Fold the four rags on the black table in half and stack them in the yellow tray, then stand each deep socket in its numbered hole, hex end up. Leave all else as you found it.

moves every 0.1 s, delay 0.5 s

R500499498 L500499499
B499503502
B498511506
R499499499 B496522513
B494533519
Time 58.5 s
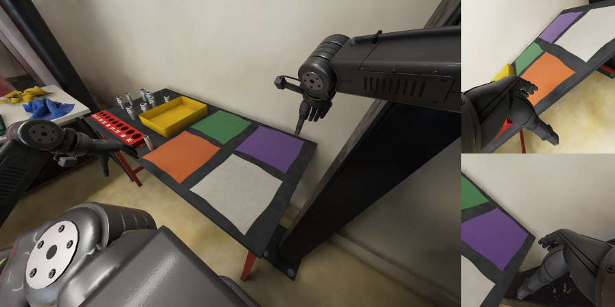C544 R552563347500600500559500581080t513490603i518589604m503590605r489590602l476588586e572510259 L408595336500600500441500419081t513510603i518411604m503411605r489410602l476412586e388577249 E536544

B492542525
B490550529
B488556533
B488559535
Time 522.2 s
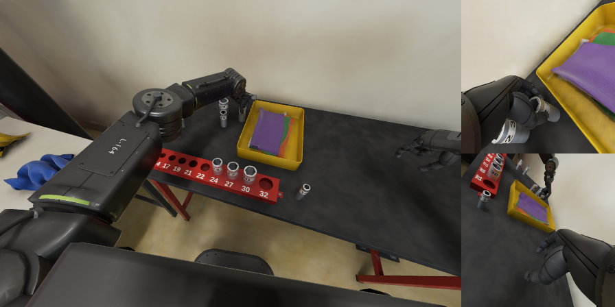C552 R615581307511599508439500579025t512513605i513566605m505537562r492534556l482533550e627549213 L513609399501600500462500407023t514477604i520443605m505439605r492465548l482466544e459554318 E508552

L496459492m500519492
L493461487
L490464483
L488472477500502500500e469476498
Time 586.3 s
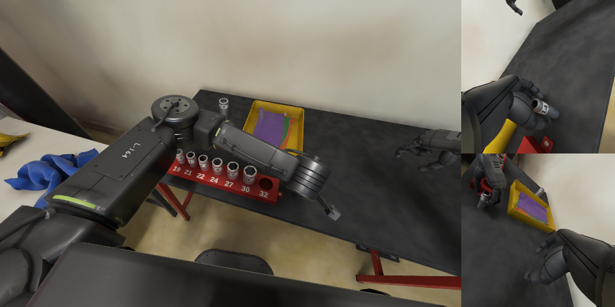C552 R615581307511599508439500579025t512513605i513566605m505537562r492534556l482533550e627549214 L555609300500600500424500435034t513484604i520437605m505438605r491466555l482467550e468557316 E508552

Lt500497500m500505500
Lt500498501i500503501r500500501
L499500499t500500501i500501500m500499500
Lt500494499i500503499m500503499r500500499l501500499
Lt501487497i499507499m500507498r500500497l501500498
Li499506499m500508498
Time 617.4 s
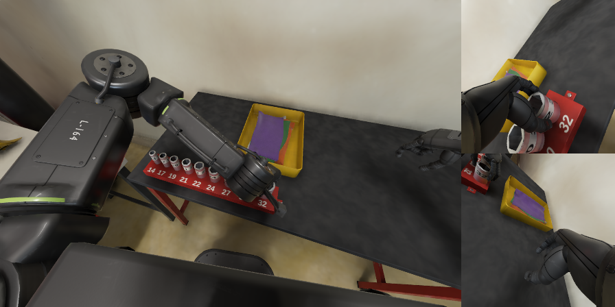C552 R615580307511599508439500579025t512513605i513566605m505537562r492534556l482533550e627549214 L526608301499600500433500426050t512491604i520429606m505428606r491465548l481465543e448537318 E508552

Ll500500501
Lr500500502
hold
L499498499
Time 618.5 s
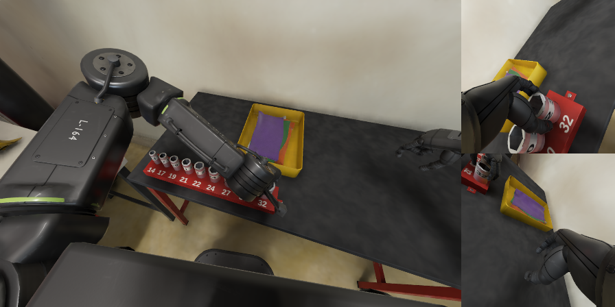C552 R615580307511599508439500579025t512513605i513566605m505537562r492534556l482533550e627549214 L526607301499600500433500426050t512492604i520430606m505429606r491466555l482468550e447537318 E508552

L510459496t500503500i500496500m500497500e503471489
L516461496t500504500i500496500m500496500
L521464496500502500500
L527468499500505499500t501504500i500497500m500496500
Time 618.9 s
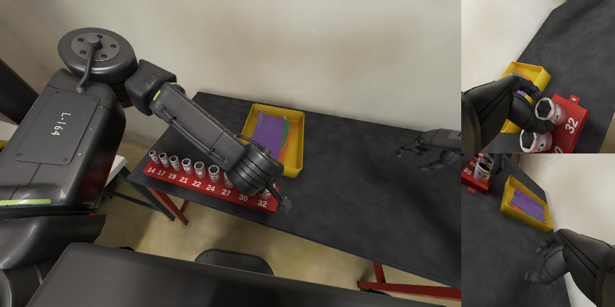C552 R615580307511599508439500579025t512513605i513566605m505537562r492534556l482533550e627549214 L526599301499600500433500426050t512492604i520430606m505429606r491466555l482468550e447529316 E508552

L531472501500508499500t501503500i500497500
L535475502500510499500t500503500i500497500m500497500
L535478503500510499500t500503500i500497500m500497500
L532480502500509499500
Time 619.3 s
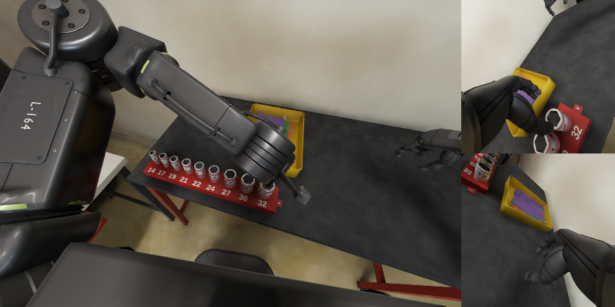C552 R615580307511599508439500579025t512513605i513566605m505537562r492534556l482533550e627549214 L530586300499600500433500426058t512496604i520425606m505425606r491466555l482468550e447520313 E508552

L528483502500508499500t500502500
L521486502501506499500e514497496
L515490501501504499500
L509493500
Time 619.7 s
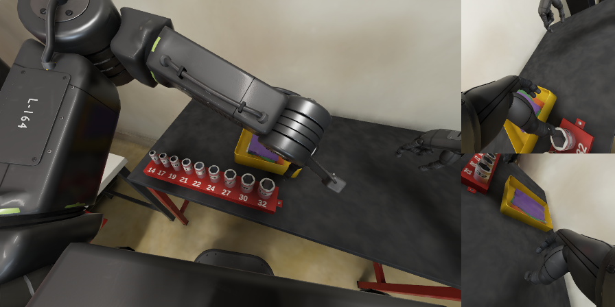C552 R615580307511599508439500579025t512513605i513566605m505537562r492534556l482533550e627549214 L540578301499600500427500432065t513500604i520422606m505422606r491466555l482468550e452516311 E508552

L504496500500501499500
hold
L499499500
hold
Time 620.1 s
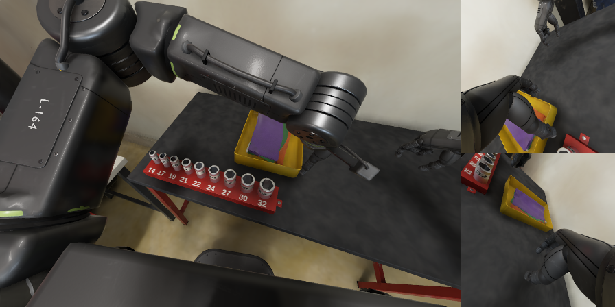C552 R615580307511599508439500579025t512513605i513566605m505537562r492534556l482533550e627549214 L548573302500600500422500438069t512502604i520420606m505420606r491466555l482468550e458516310 E508552

hold
hold
hold
hold
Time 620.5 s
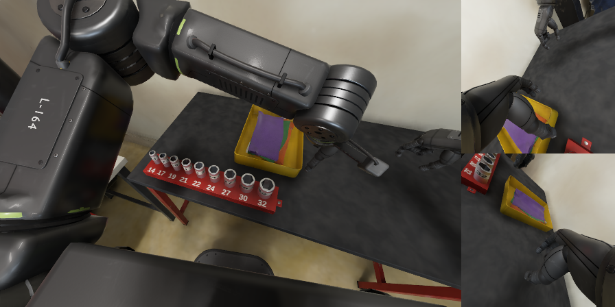C552 R615580307511599508439500579025t512513605i513566605m505537562r492534556l482533550e627549214 L550571302500600500421500439070t512502604i520420606m505420606r491466555l482468550e459515310 E508552

hold
hold
hold
hold
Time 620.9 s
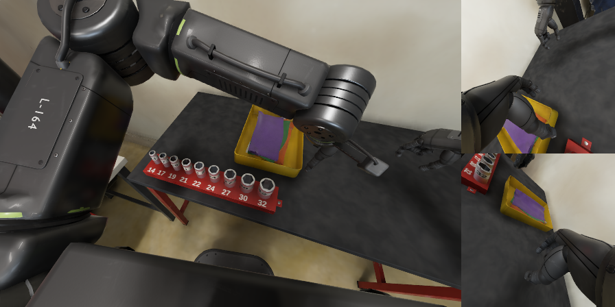C552 R615580307511599508439500579025t512513605i513566605m505537562r492534556l482533550e627549214 L550571302500600500421500439070t512502604i520420606m505420606r491466555l482468550e459515310 E508552

hold
hold
hold
hold
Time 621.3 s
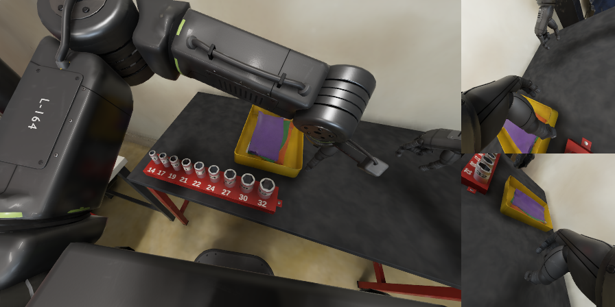C552 R615580307511599508439500579025t512513605i513566605m505537562r492534556l482533550e627549214 L550571302500600500421500439070t512502604i520420606m505420606r491466555l482468550e459515310 E508552

done
